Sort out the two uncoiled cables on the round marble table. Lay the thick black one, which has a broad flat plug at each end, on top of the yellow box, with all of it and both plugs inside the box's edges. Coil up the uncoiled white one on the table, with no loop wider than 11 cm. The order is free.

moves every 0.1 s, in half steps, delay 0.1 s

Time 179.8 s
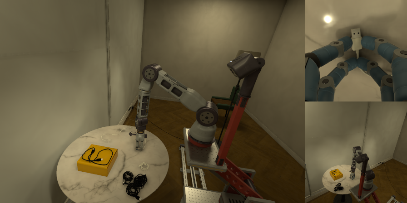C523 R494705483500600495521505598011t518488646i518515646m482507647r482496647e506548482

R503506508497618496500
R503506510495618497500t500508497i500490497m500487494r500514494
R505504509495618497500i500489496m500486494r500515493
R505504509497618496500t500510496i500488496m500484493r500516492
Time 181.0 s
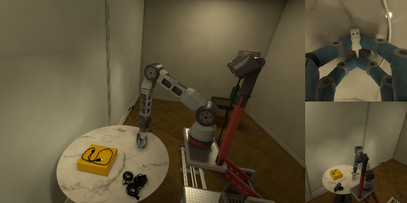C523 R497705489495600495549498413010t518488646i518513645m482507647r482496647e509547488

R510506511495616497500
R510508511495616497500
R509508509495616497500
R509508509495616497500
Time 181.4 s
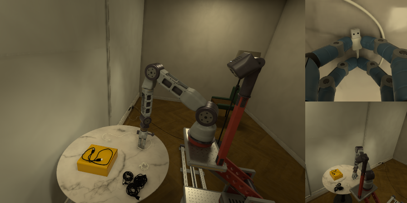C523 R498705492495600497481496402010t518488646i518514646m482507647r482496648e509547489

R509508507495616497500
R507508507496616499500
R505506505498614498500
R503506504498614500500
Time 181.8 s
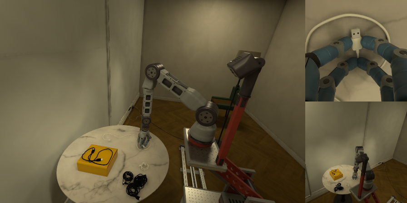C523 R499705494496600499417496445010t518488646i518514646m482507647r482497648e510547490

R501508504498614500500
R501508504498612500500
R498508502498612500500
R498508500498612502500
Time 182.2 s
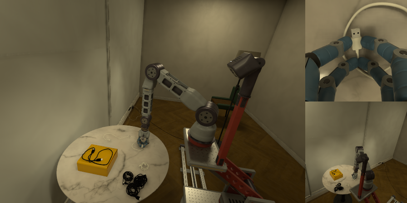C523 R500705494497600501404496528010t518488647i518514646m482508647r482498647e510547490

R500508498500612502500
R502508498500612500500
R504508497498612500500
R502506500498612502500
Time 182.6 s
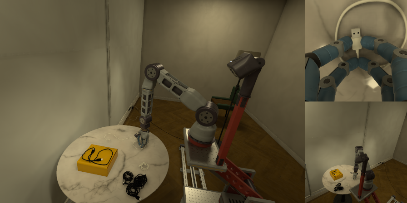C523 R500705495497600504451496587010t518488647i518514646m482509647r482498647e509547488

R502506498498612502500
R500506498498612502500
R500506498498612502500
R498506498500612502500
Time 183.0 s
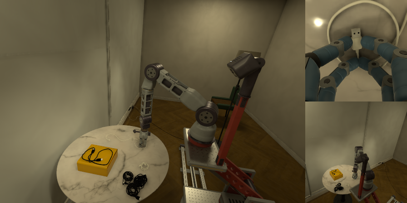C523 R500705495499600505525495597010t518488647i518514646m482509647r482498647e509547488

R496506499501612504500
R494506499501612504500
R494506499501614504500
R494506499501614504500
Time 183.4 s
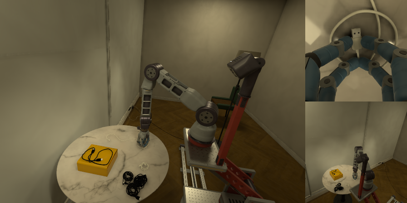C523 R501705495501600506586496552008t519489647i518513646m482509647r482499647e508547487

R492506499501614506500
R492508499501612506500
R494508501501612506500
R494508501501614506500
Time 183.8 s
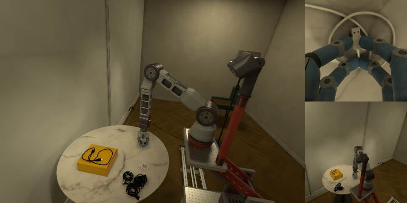C523 R501705494503600506597499477007t519489647i518512645m482509647r482498647e508547486

R492508501503616506500
R492508501503614504500
R494508501503606504500
R496508503500572502500
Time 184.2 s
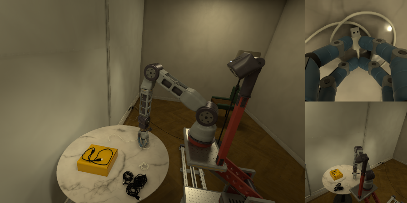C523 R500705494504600505554502416007t519488647i518511645m482509647r482498647e508547486

hold
R496508501t500507497i500494498m500485494r500511494
R496508501500502500500t500508497i500493498m500484494r500513494
Rt500509496i500492497m500482493r500514492
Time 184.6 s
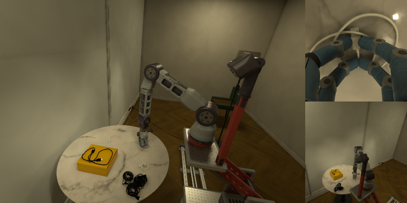C523 R500705494504600505542503409007t519488647i518511644m482508647r482498647e508547486

Rt500510496i500491497m500482493r500515492
R496508501500524502500t500511495i500490496m500481491r500516491
R496508501500566502500
R496508501503600504500
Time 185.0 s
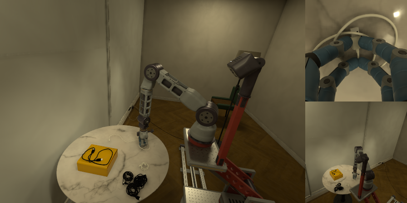C523 R500705494504600504525503403007t518488646i518511644m482508647r482498647e508547487

R496508501503614504500
R496508501501616504500
R496508501501616504500
R494508501501616504500
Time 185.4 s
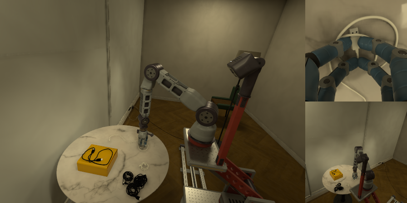C523 R501705495505600503449505414007t518487646i518510644m482508647r482498647e508547487

R494508501501616504500
R494508501503616504500
R492508501503616504500
R492508501503592504500
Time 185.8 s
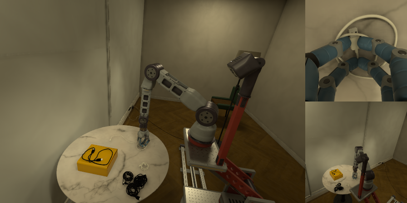C523 R501705494506600501406506467007t518486647i518509643m482508647r482497647e509547488

R492508503501550504500
hold
R490508503
hold
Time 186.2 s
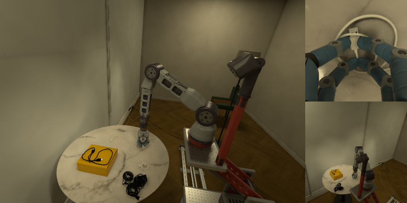C523 R501705494504600500400504495007t518486647i518509643m482508647r482497647e509547489

hold
hold
hold
hold
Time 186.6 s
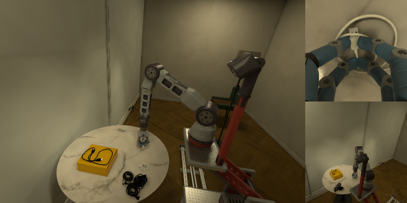C523 R501705494504600500400504495007t519486647i518509643m482508647r482497647e509547489

Rt500511496i500493498m500484493r500515492
Rt500505497i500499500m500494496r500504496
Rt500498500i500507503m500506499r500490499
Rt500495500i500510504m500511500r500485500
Ri500512504
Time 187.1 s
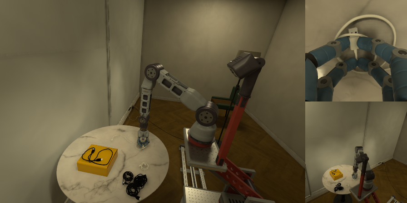C523 R500705494504600500400504495010t519483646i518509643m482511646r482490646e509547489

Rt500496500i500514505
Ri500510503m500507501r500494501
Ri500510503r500494501
Rm500508502r500494501
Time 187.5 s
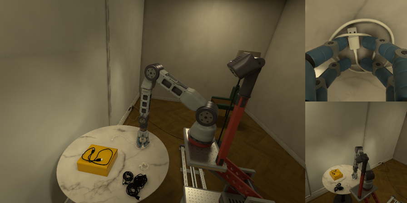C523 R500705494504600500400504497019t519481646i518516645m482516645r482484646e509548489

Ri500511503m500507502r500494501
Rt500499501i500511503m500507502
Ri500512503m500507502r500495501
Rm500508503
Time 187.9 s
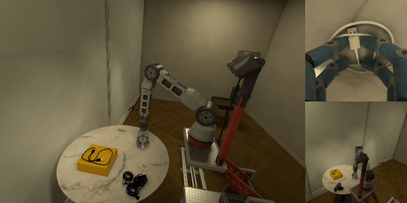C523 R500705494504600500400504497020t519481647i518517646m482517646r482481646e509548489

Ri500512504
R498502500i500512504m500508503
R498490500500498500500
R498476500502496502500i500512503m500508502
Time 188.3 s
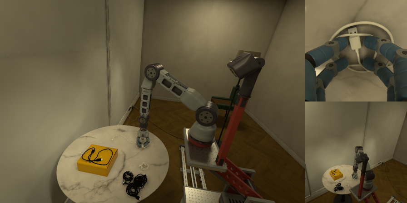C523 R500705494504600500400504497022t519481647i518519647m482519647r482479647e509547489

R500462500i500508501m500503500r500499500
R500458500503498504500i500504500m500497499r500502500
R500474500t499500500i500494499m500495499r500503500
Rt500501500i500491498m500495499
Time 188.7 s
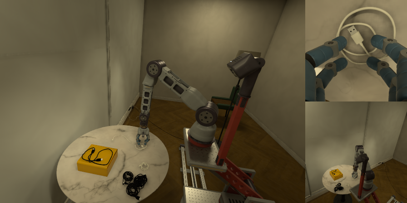C523 R500698494502600501400502495032t518480647i518528649m482522648r482479647e512540487

R500500500i500491498
hold
hold
hold
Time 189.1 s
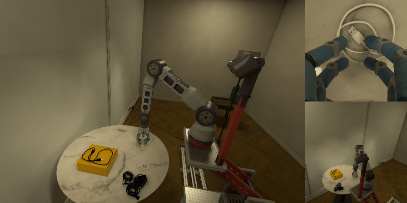C523 R500698495502600501400502495023t518481647i518520647m482519647r482481647e513540487

hold
hold
hold
hold
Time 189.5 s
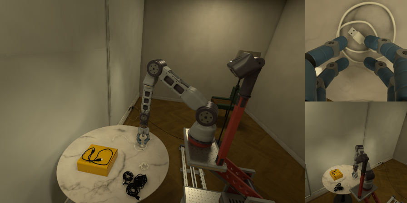C523 R500698495502600501400502495023t518481647i518520647m482519647r482481647e512540487

hold
hold
hold
hold
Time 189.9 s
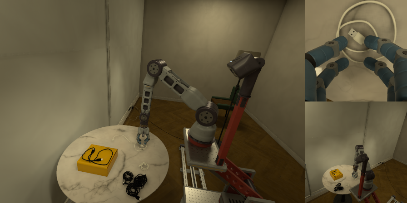C523 R500698495502600501400502495023t518481647i518520647m482519647r482481647e512540487

R500500498500454498500t500502499i500497499m500497499r500503499
R500500498502408498500t500506498i500492497m500492497r500509497
R497500496501382496500t500502499i500497499m500497499r500503499
R497500494501380496500t500505499i500493498m500494498r500507498
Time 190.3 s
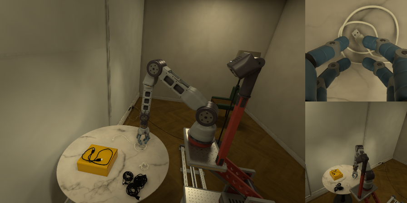C523 R500698494502600502410503456015t518484646i518515645m482515645r482485645e512540486

R495500493501380496500t500498501i500502501m500503501r500497501
R495500495501380496500
R495500495501380496500
R495500495501382494500i500502501r500498501
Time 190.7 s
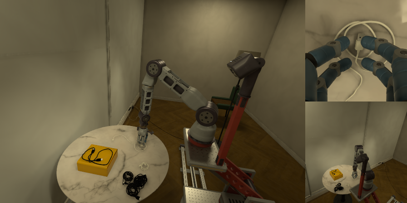C523 R499698493502600505473505404016t518484646i518515646m482516646r482484646e511540484

R497500492501382494500
R495500495501382494500
R497500496501382494500
R498500498501384494500
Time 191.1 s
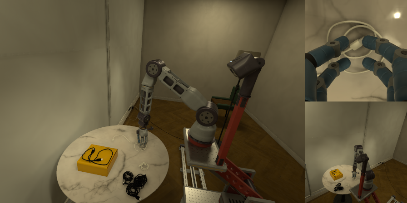C523 R498698492501600506562504422018t518483647i518517647m482517646r482483647e510540482

R500500498501384494500
R500500498501384494500
R500500500501384494500
R500498500501384494500
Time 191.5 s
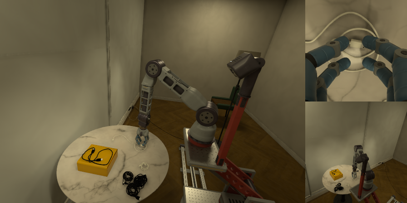C523 R498698492500600507598501482018t518483647i518517647m482517646r482483647e510540482

R500498500501384494500
R502500500501384494500
R502500502501384494500
R500500500503386494500
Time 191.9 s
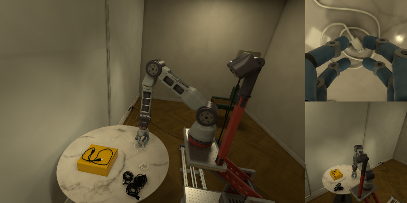C523 R498698492498600507573496568018t518483647i518517647m482517646r482483647e511540483

R498500500503386494500
R500502500503386494500
R502500502501386494500
R500500500501386494500
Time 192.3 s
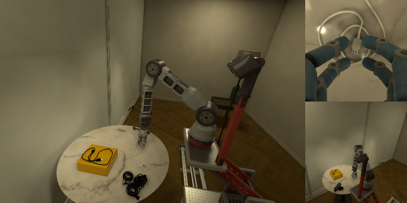C523 R498698492497600507502493600018t518483647i518517647m482517646r482483647e511540483

R500500500503384495500
R500500500503384495500
R500500502503386495500
R500500502503386495500
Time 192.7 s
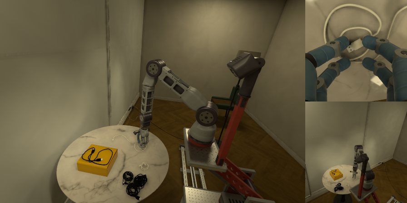C523 R498698492496600505436493576018t518483647i518517647m482517646r482483647e511540484

R500500500503386495500
R500498500503386495500
R500498502504386497500
R500500502506386497500
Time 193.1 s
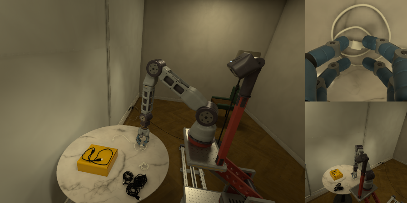C523 R498698492494600503400494496018t518483647i518517647m482517646r482483647e512540485

R500500500506386497500
R500500500506386497500
R500500502504386499500
R500500502504386499500
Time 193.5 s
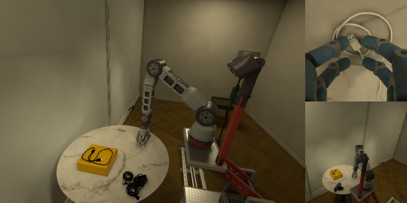C523 R498698492493600502426497432018t518483647i518517647m482517646r482483647e512540485

R500500500506386499500
R500500500506386499500
R500500500506386499500
R500500502506386499500
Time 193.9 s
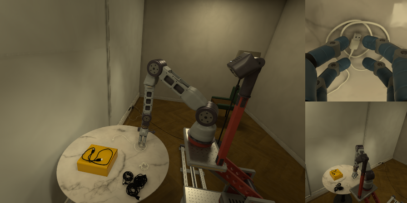C523 R498698492493600500508500400018t518483647i518517647m482517646r482483647e513540487

R500500502506386501500
R500500502506386501500
R500500500506386501500
R498500500506386503500
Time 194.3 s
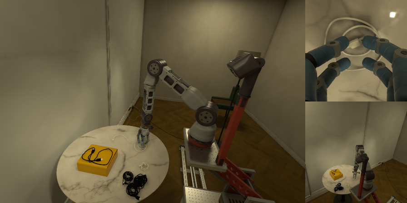C523 R498698492493600498571503429018t518483647i518517647m482517646r482483647e513540488

R498500500506386503500
R498500500506384503500
R500500500506384503500
R500500500506392503500
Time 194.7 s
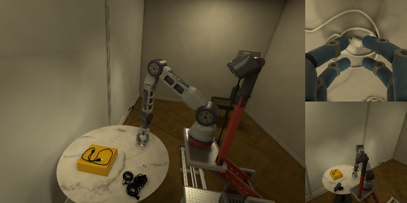C523 R498698492493600496600507503018t518483647i518517647m482517646r482483647e513540488

R500500500504430501500
hold
R500500500500496500500
hold
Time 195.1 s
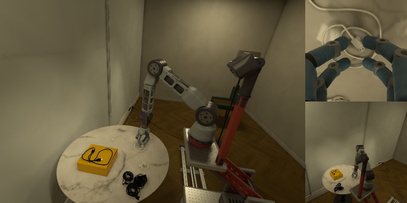C523 R498698492494600496590507543018t518483647i518517647m482517646r482483647e513540488

hold
hold
R500500500502456502500
R500500500504418501500
R500500502504430501500
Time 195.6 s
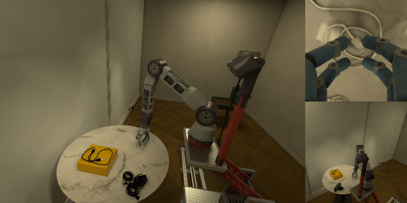C523 R498698492494600495580508559018t518483647i518517647m482517646r482483647e513540489

hold
hold
hold
R500516498500482500500
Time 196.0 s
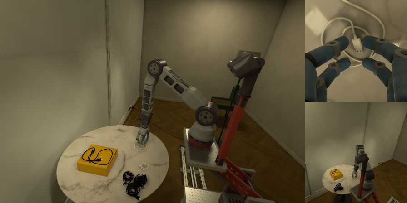C523 R498698492494600495565507575018t518483647i518517647m482517646r482483647e513540489

R497530496500466498500
R497536496500466498500
R498528498500476498500
R498522500500488498500
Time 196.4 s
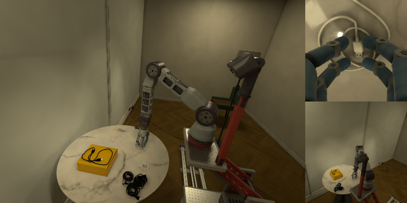C523 R498703491496600494550507586018t518483647i518517647m482517646r482483647e510546490

R498518500
R496510503
R492508503m500500501
R485508506500500502500i500501501
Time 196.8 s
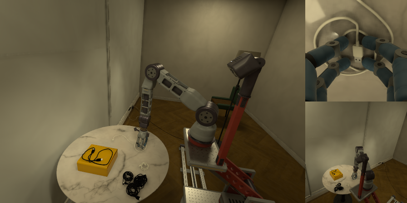C523 R498705492497600494547506588018t518483647i518516646m482517646r482483647e510547490

R483506508
R487506506500500502500i500502501
Rm500503502
Ri500503501
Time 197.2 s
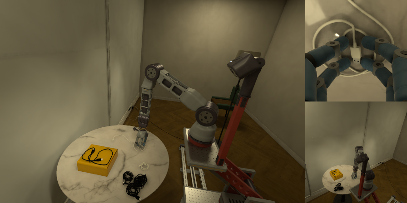C523 R496705493496600495547506588016t518483646i518515646m482515646r482483647e509548490

Rm500504502
Ri500503502
Rt500503500i500499501m500499501r500504500
Rt500505500i500497501m500497501r500505500
Ri500496500r500505500
Rt500505500i500496500m500497501r500505500
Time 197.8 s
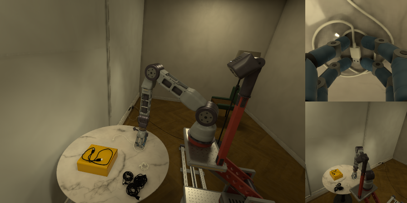C523 R496705493496600495547506588013t518485646i518515646m482514646r482486647e509548490

Rt500505500i500495500m500496501r500505500
Rm500501500r500501499
Rt500505500i500496500m500501500r500500499
R494508501t500505500i500495500
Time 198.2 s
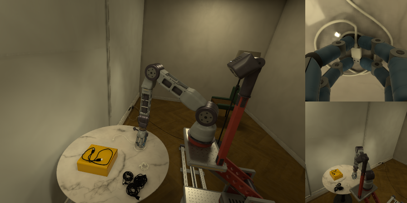C523 R496705493496600495547506588002t518492647i518510646m482513646r482488647e509548490

Rt500505500m500502501
Rt500506500i500500501
Rt500504498i500495498m500497500r500505499
Rt500509495i500488495m500490497r500511496
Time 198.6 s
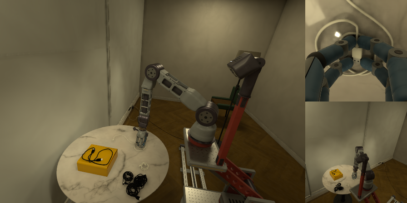C523 R496705493496600495547506588000t518494648i518510647m482514646r482488646e510548490

Rt500510495i500486494m500488496r500513495
R498506500498500500500t500508496i500489496m500492497r500508497
hold
Rm500493498
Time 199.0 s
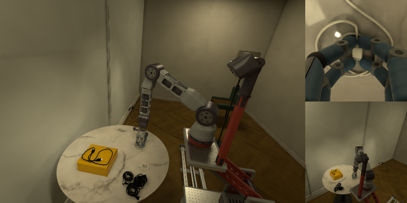C523 R495705493496600495547506588000t518494647i518510646m482512646r482491646e510548490

hold
hold
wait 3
R498506500498544498500t500508497
R500506498495586497500
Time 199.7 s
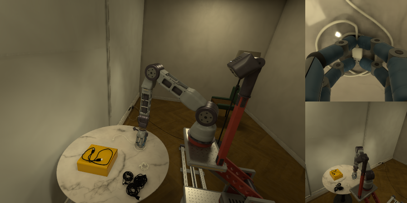C523 R495705493496600495555507583000t518494647i518509646m482513646r482491646e510548490

R502504498494610497500
R504504497494612497500
R504504499493614495500t500509496i500490496m500491497r500506498
R506504497495614495500t500507497i500491497m500493498r500504499
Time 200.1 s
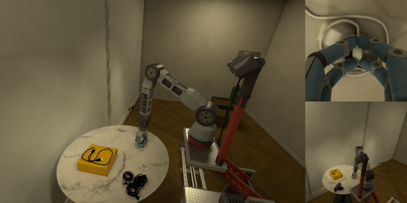C523 R496705493494600495597507522000t518495647i518508646m482512646r482494644e510547490

R508506497495614495500
R508506497495612495500m500493497
R508506497493612495500
R510506497493612495500t500508496i500491496
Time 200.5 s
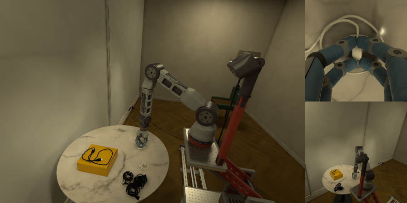C523 R496705492494600496590504457000t518494647i518508646m482511646r482494645e510547490

R510508497495614495500m500494498
R510508497495614495500
R509508495495612497500
R510508497495612497500
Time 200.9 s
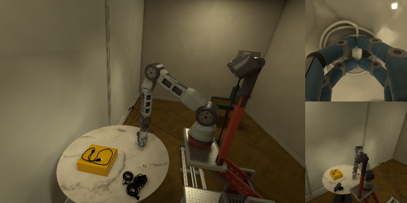C523 R497705492495600498525499403000t518494647i518507646m482511645r482494645e509547489

R508508497495612497500
R506508497496612499500
R506508497496612499500
R504508497496612499500
